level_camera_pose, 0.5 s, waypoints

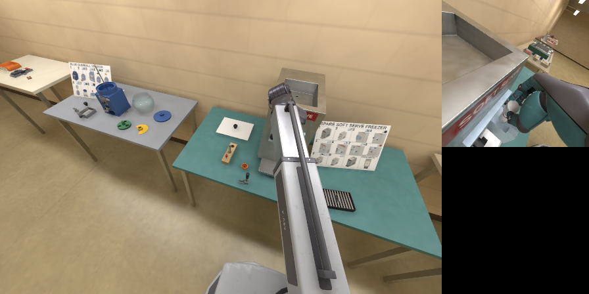R 353 563 656, 5 97 25, 98 0 -18, 19, tips 13 30 121, 24 63 122, 6 64 122, -8 28 64, -17 31 56. Base. Head 21 48. Camera 961, 0 75 66, 100 0 0
R588641414505597525598500482019t500500500i500500500m500500500r500500500l500500500 B500500500 E500500

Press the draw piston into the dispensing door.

R588653414505597525598500482004t504525490i498487496m500486494r500500499l500500501
